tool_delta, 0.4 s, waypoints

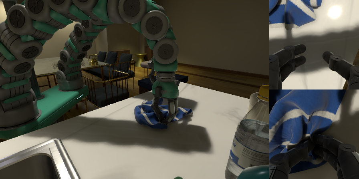R 98 283 448, 1 100 -1, 73 -2 -68, 0, tips 0 -8 146, 12 6 147, -12 6 147. L 111 225 638, 0 100 0, -70 0 71, 29, tips 0 24 145, 12 -22 147, -12 -22 147. Camera 1211, -1 35 94, 100 2 0

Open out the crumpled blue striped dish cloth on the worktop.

R496500480500500500500t500519489i500484493m500484492 L500500500500500500501t500501500i500500500m500500500
